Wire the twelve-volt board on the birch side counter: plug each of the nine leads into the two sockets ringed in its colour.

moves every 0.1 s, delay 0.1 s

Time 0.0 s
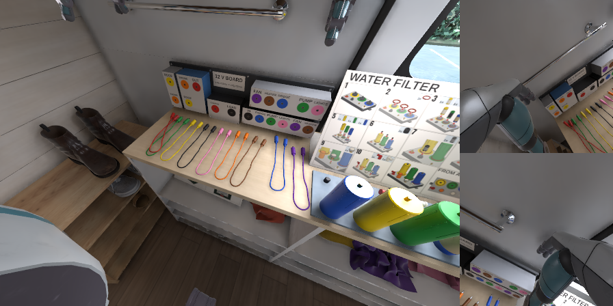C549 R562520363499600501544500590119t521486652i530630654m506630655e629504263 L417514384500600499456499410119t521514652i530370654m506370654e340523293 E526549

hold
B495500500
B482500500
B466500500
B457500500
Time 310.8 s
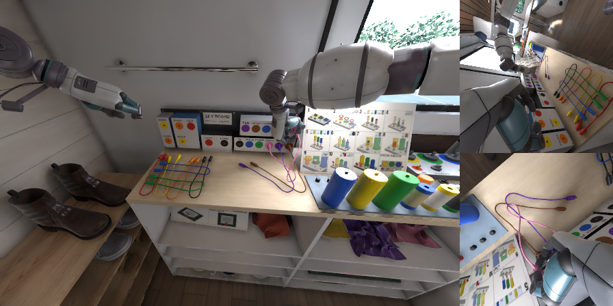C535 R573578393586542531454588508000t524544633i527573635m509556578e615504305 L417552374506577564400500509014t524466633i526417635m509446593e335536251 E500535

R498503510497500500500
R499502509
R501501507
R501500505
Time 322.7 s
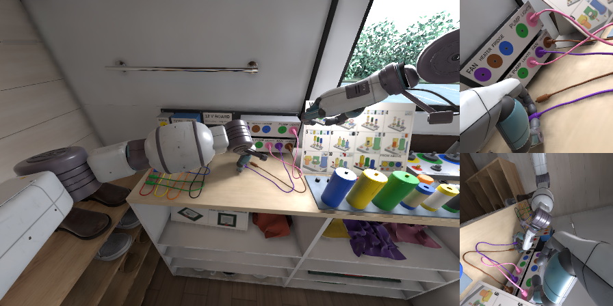C535 R571550361506576564400500509013t524535634i526582635m508554593e667526244 L516616382485599507457500410001t524458632i527427633m509447589e403565318 E500535

Lm500500496
Li500504500m500500496
L499504500t501494498i501506499m500500496
L499498500t502489495i502511496m500499497
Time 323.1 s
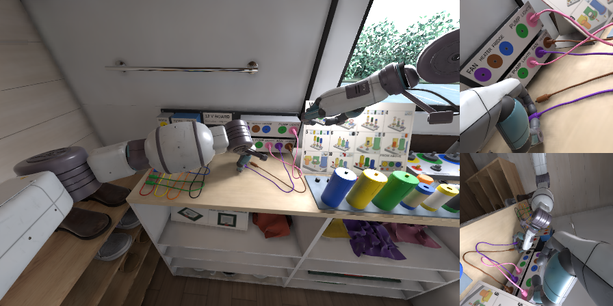C535 R571550361506576564400500509013t524535634i526582635m508554593e667526245 L516616382485599507457500410000t524457632i527427634m509446584e403565318 E500535

L497493498500499501500t502484492i503515493m500499498
L489489492500497501500t502484492i503515492m500499498
L480488484500495501500t501487494i502513493m500499498
L471491476500494501500t501492497i501510495m500499497
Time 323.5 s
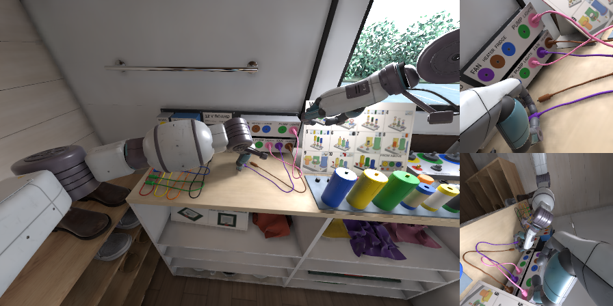C535 R571550361506576564400500509013t524535634i526582635m508554593e667526244 L514613380484598507459500409000t524455632i528427635m509445581e401563317 E500535

L465496471501493501500i501509496e468496485
L462499470500492501500t501490496i502511494e469495484
L463499470500491502500t502488495i503513493
L468499474500492502500t502487494i503515492
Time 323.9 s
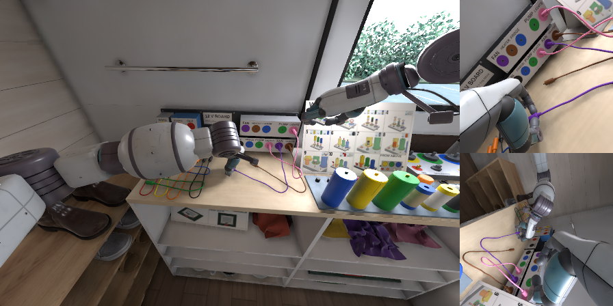C535 R571550361506576564400500509013t524535634i526582635m508554593e667527244 L501611370482598507468501405000t524455632i527427635m509444578e389562312 E500535

L475499478500494501500t502485493i503516491m500500501
L482499485499496501500t503484493i503517490
L488500491
L495504496499499501500t502486494i503515491
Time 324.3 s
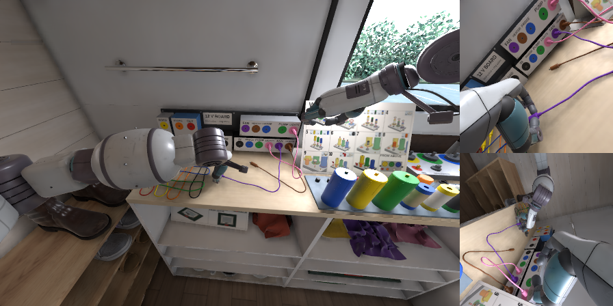C535 R571550361506576564400500509013t524535634i526582635m508554593e667527244 L489610361481598505477501403000t524455632i527427635m509444579e380563306 E500535

L498507499t502490496i503512493m500500499
L500510500t501494498i502509495
L500509500t501495498i502508495e500502500
L500508500t501494498e500501500
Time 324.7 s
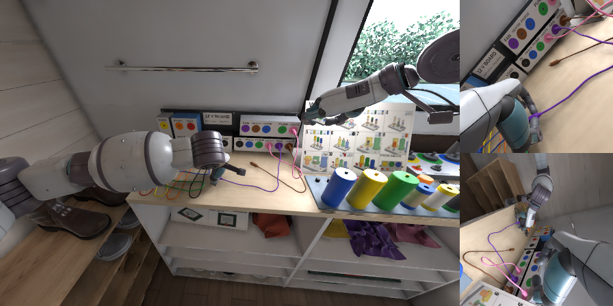C535 R571550361506576564400500509013t524535634i526582635m508554593e667526244 L488613360480598505477500403000t524455633i528427635m509444578e380564305 E500535

L500506500t501495498i501506497e501501500
L500504500t500498499i500502499
Lt500500499i500499500
Lt500501500
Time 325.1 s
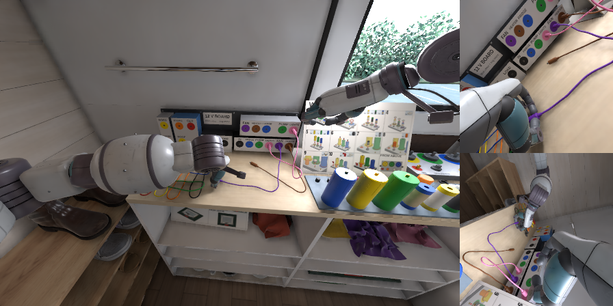C535 R571550361506576564400500509013t524535634i526582635m508554593e667526244 L488615360480598505477500403000t524457633i527427635m509444578e380564305 E500535

Li500499500
Lt500501500i500499501
Lt500502500i499496501
Lt500507501i499491501m500501504
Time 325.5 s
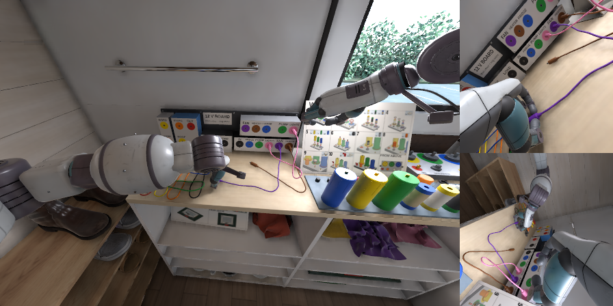C535 R571550361506576564400500509013t524535634i526582635m508554593e667526244 L488615360480598505477500403003t524458633i528426635m509444578e380564305 E500535

Lt500509500i498489500m500502508
Lt500506500i498490500m500502509
Li498493501m500501509
Lm500499507
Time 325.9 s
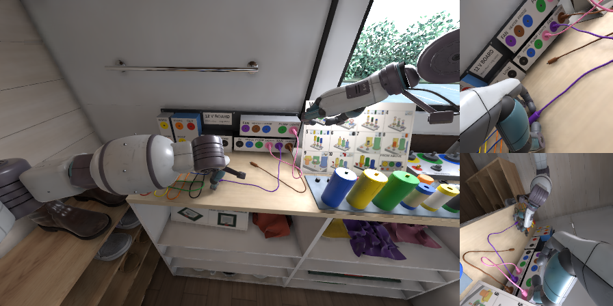C535 R571550361506576564400500509013t524535634i526582635m508554593e667526244 L488615360480598505477500403015t524466633i526416634m509447586e380564305 E500535

hold
Li499499501m500499503
hold
Li499500501
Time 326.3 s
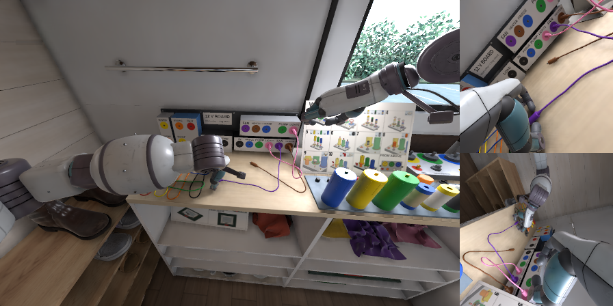C535 R571550361506576564400500509013t524535634i526582635m508554593e667526244 L488615360480598505477500403016t524466633i525415635m509446593e380564305 E500535

Lt500499500i499501501
Li500501501
Li500501501
L500502500i500502501
L500501500
L500497499i500502501
L500491499
L500485500i500501500
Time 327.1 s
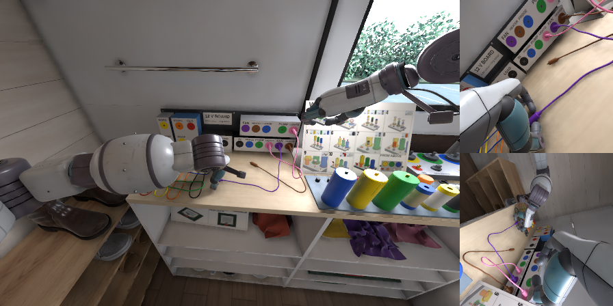C535 R571550361506576564400500509013t524535634i526582635m508554593e667526244 L488614360480598505477500403014t524465633i525417636m509446593e380564305 E500535

L500483500i500500499
L500486500
L500490500
hold
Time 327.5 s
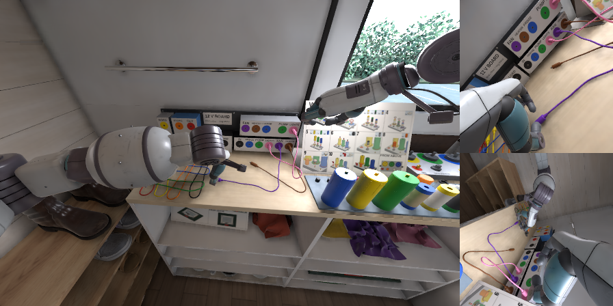C535 R571550361506576564400500509013t524535634i526582635m508554593e667526244 L488608360480598505477500403013t524465633i526418635m509446593e380561306 E500535

hold
hold
L506500504500502501500e505496504
L513500508501505503500e512495509
L524499514502509505500e521495515
